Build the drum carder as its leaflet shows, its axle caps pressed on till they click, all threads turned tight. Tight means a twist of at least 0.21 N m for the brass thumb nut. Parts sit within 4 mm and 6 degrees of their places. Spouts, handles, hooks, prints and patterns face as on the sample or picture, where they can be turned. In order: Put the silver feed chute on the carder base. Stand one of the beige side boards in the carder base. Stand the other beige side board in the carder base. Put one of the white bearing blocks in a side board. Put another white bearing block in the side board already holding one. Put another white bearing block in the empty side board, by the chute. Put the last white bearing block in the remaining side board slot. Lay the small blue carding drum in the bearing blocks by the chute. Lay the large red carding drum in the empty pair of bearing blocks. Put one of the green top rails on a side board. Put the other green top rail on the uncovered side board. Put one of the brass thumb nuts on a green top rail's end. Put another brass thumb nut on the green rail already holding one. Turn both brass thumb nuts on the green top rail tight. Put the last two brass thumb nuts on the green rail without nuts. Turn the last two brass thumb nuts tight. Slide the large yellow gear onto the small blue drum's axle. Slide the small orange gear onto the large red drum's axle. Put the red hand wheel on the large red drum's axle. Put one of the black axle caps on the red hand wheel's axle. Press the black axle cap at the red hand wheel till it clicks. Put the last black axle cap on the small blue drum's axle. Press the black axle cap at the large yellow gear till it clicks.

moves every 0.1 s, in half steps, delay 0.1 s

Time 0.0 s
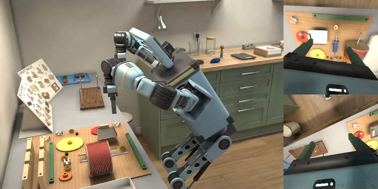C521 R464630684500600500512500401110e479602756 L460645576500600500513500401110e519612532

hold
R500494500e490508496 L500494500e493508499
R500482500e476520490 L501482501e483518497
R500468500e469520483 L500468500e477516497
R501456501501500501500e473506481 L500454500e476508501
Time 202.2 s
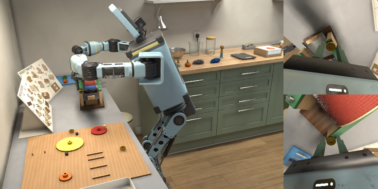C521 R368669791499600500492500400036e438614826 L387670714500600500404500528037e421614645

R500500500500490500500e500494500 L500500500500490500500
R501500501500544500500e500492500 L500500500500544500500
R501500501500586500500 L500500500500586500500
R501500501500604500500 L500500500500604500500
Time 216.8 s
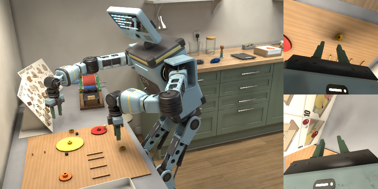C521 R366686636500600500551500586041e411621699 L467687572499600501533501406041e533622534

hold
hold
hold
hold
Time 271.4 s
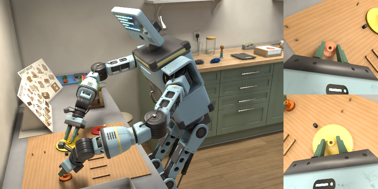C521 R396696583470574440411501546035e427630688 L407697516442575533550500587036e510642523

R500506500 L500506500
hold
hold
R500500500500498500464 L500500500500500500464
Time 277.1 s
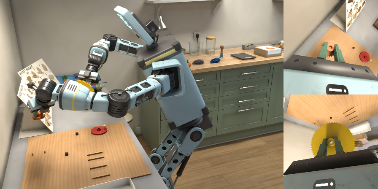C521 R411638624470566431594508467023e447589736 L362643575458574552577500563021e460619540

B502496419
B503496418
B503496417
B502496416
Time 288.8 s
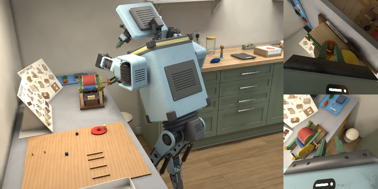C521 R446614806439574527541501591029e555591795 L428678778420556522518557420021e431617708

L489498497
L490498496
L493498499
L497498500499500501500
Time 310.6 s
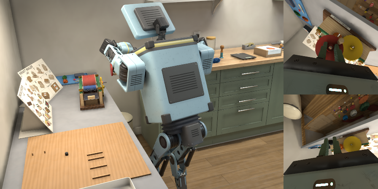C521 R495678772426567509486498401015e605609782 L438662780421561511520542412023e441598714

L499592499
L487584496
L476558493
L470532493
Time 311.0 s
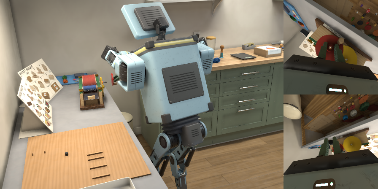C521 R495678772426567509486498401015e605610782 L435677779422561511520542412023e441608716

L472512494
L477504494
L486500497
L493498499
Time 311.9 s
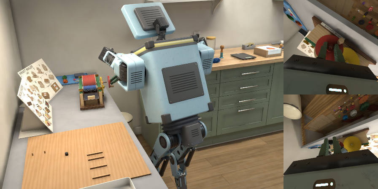C521 R495678772426567509486498401015e605610782 L431678778422561512519543412023e438608714

L496494499
L490498499
L489500497
L490500499
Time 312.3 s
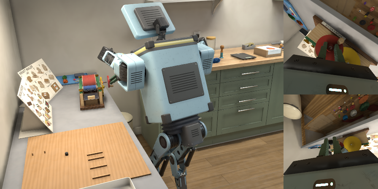C521 R495678772426567509486498401015e605610782 L429678778421561513519544412023e436608713

L490498499
L492498497
L492500497
L490500499
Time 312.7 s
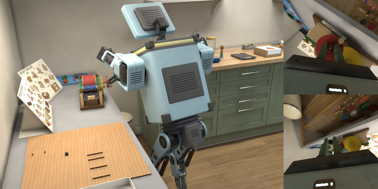C521 R495678772426567509486498401015e605609782 L428678777422561514519544412023e435607712

L490500499
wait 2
L501500501
L510500501
L517500503
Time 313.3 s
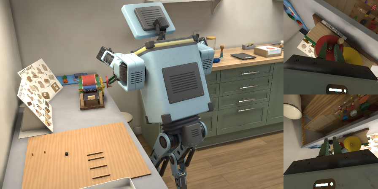C521 R495678772426567509486498401015e605610782 L428678777421561513519544412023e435607712

L520498503
L516498504
L508500503
hold
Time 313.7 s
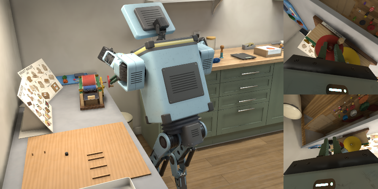C521 R495678772426567509486498401015e605609782 L431678778421560513519544412023e437608714

hold
hold
L499496499496500499500
L496494499492500497500
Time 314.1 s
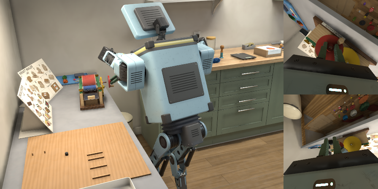C521 R495678772426567509486498401015e605610782 L431678778422561513519543412023e437608714

L492496497
L489498497
L489500497
L490498499
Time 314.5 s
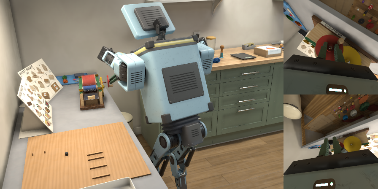C521 R495678772426567509486498401015e605609782 L429677777422562511520540411023e436607713

L492500497
L490500499
L489500497
L489498497
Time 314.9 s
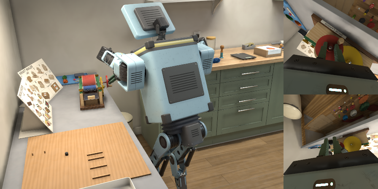C521 R495678772426567509486498401015e605609782 L427677777423562512519541411023e435607712

hold
hold
hold
L497500500
L503500503499498504500
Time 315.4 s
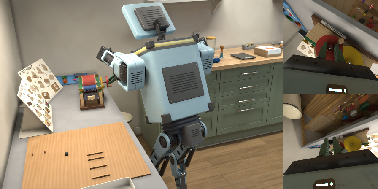C521 R495678772426567509486498401015e605609782 L427677777423562511520540411023e435607712

L508502503
L511504503
L510504501
L507504501
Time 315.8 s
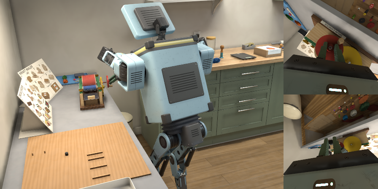C521 R495678772426567509486498401015e605609782 L429678778422561510520540411023e437608713

L503504500
hold
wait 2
L497500500
L493500499503500500500
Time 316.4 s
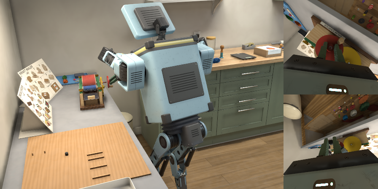C521 R495678772426567509486498401015e605609782 L429679778422562511520540411023e437608713

L492500497
L492498497
L490498499
L490500499
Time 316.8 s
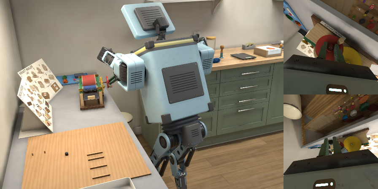C521 R495678772426567509486498401015e605609782 L427679777422561511520541411023e435608712

L490500499
L492500497
L493498499
hold
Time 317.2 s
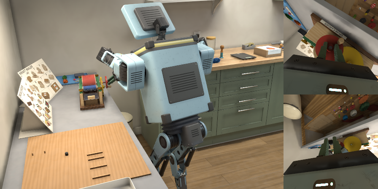C521 R495678772426567509486498401015e605610782 L425679777422561511520541411023e434608712

hold
hold
L492500497
L480500494
L477500494
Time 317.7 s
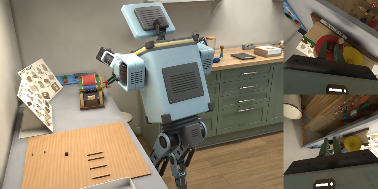C521 R495678772426567509486498401015e605610782 L424679777422561511520541411023e433608711

L482500496
L486500497
L490498499
hold
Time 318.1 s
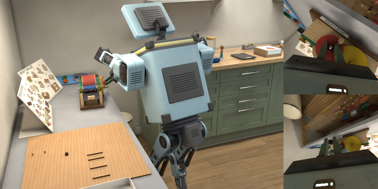C521 R495678772426567509486498401015e605609782 L420679776422561511520541411023e431607710

hold
hold
L497500500500500500513
hold
hold
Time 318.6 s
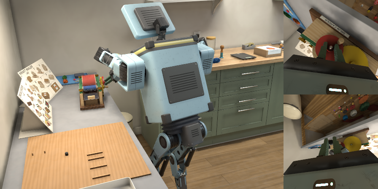C521 R495678772426567509486498401015e605609782 L420679776422562511520541411036e431607710

hold
L510500501
L530500504
L545500509
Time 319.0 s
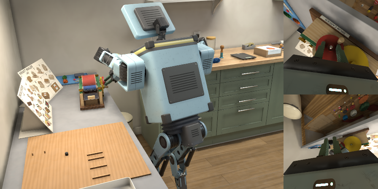C521 R495678772426567509486498401015e605609782 L421678776422562511520541411036e432607711

L551500512499500499500
R484500501504498501500 L551484512497500494464
R456500504513492501500 L555458513494502483500
R428498507521488502500 L540432506493504476500
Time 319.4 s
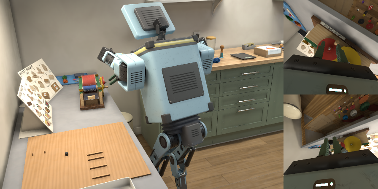C521 R493678772426566510488501401015e601610783 L432676778424564510521539410030e437606713

R409498508528484503500 L506416494493504473500
R398498508531484503500 L469420480492504472500
R397498509531484503500 L439434470492504472500
R397498509533484502500e408518495 L420454461493504473500
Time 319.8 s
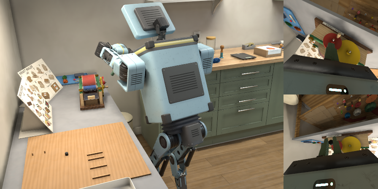C521 R471678774423562515500524403015e582612784 L429658775441580508525528407000e427596705

R397498509533484502500e411520490 L411470458495504475500
R398498508533484502500e408512484 L410478457493504476500
R400498509533484502500 L410482457493504476500
R401498511533486502500 L408484456495504475500e450500435
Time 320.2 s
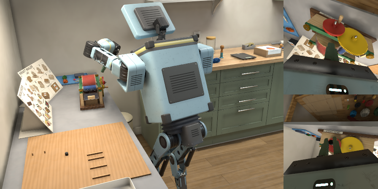C521 R451678775420557519510543410015e562615781 L413653768455589506527520406000e412594690

R402496509531488500500 L408482456495506475500e457498439
R418498505525490500500 L408486456495506475500
R441498505520494500500 L410488457495504475500
R460500503511496500500 L413500457493504473500
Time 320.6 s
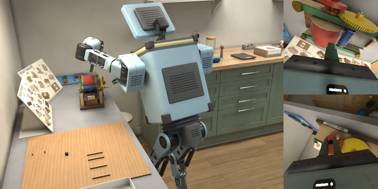C521 R431677777418552524517562423015e546616774 L390649757475597504526510404000e404595678

R472500497 L420520458495506472500
R482500496 L437546467496506473500
R490500499 L465568481496506476500
R496500501 L490572493496504482500
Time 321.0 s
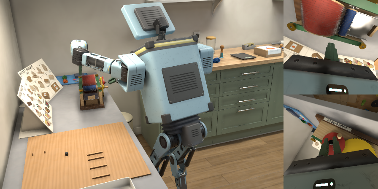C521 R426677776418552524518563425015e541616771 L377658750495600501524502403000e401603676

L501556499499502490500
L503534500
L500516500
L500506500500500500500
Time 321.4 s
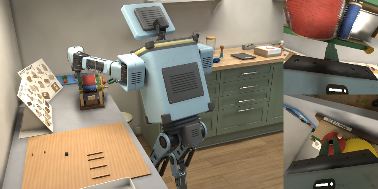C521 R426677776418552524518563425015e541616771 L377667749499600500523500403000e401607676

hold
hold
hold
R496502499 L501510501
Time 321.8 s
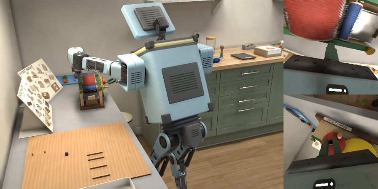C521 R426677777418552524518563425015e541616771 L377667750500600500523500403000e401607676

R492504497 L501520501
R490504496 L501524501
R490500499 L500520500
R490500499 L500516500500502500500
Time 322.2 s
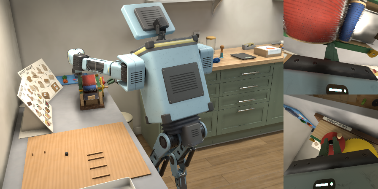C521 R424678776418552524518563425015e540616770 L377671750500600500523500403000e401609677

R492500497 L500514500
R492500497 L500516500
R489500500 L500520500
R487502499 L500522500499500499500
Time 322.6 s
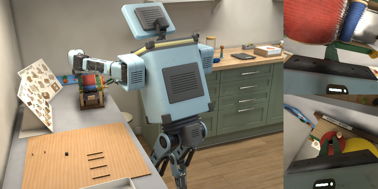C521 R422678775418552524518563425015e538616769 L377671750499600500522501402000e401610677

R487502499
R487500499
hold
R489500497
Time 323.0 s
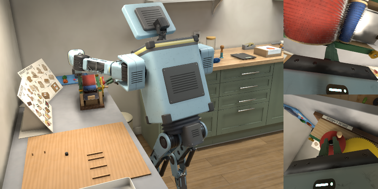C521 R422678776418552524518563425015e537616768 L377671750500600500522500402000e401610677

hold
R489500497500498500510
R489500497500498500509
hold
hold
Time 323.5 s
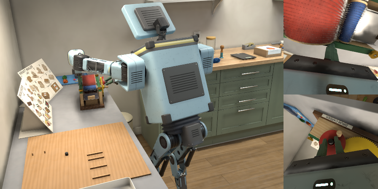C521 R421678775418552524518563425024e536616767 L377671750500600500522500402000e401610677

R500502503
R517502506
R531500509
R527500510
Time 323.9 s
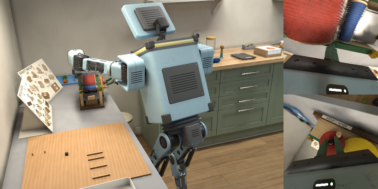C521 R426678776418552524518563425024e539616770 L377671750500600500522500402000e401610677

R513500507500500500476
R503502503
hold
R496502501
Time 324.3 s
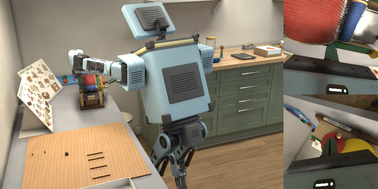C521 R427677776418552524518563425000e541616771 L377671750500600500522500402000e401610677

R490502501
R487502499
R489502500
hold
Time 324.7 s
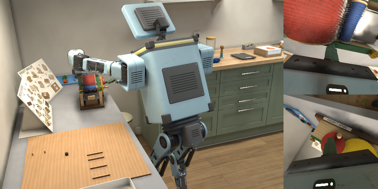C521 R426678776418552524518563425000e540616770 L377671750500600500522500402000e401610677

hold
R492502497
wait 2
R489500497
R483500497
R479500496
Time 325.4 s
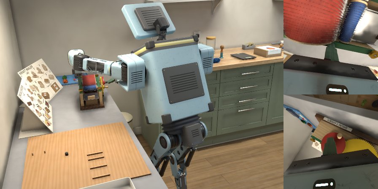C521 R425678777418552525518563425000e539616770 L377671750500600500522500402000e401610677

R475500491499498501500
R473500487
R472500486
R473500484
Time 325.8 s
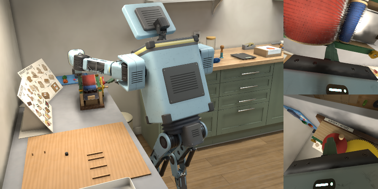C521 R423678778419552526517563425000e538616769 L377671750500600500522500402000e401610677

R483498483
R497498483
R509496483
R509498483
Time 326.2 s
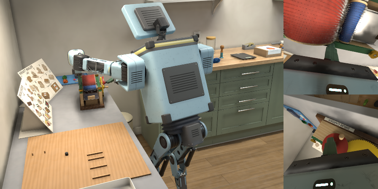C521 R424678778419552525517564425000e539616769 L377671750500600500522500402000e401610677

R501498487
hold
hold
R499502499499498501524
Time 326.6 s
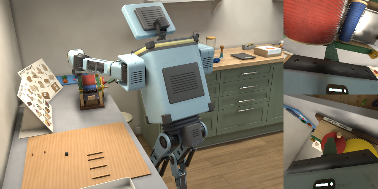C521 R425677776418552524518563425000e540616770 L377671750500600500522500402000e401610677

R501502499
hold
R496502501
R490502501
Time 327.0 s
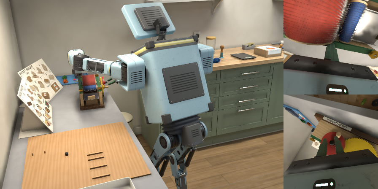C521 R425677776418552523518563424024e540616771 L377671750500600500522500402000e401610677

R484502498
R484502498
R486502500
hold
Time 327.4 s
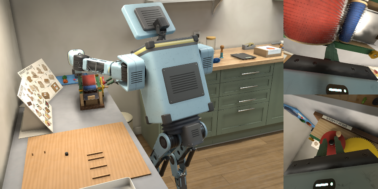C521 R423678775418552523518563424024e538616769 L377671750500600500522500402000e401610677

R496502501
hold
R497502500500500500476
hold
hold
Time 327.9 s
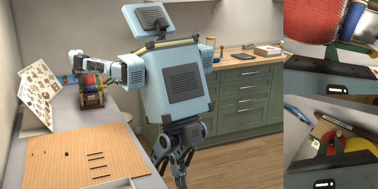C521 R423678775418551524518563425015e538617769 L377671750500600500522500402000e401610677

hold
R500502503
R503502503
R506502503
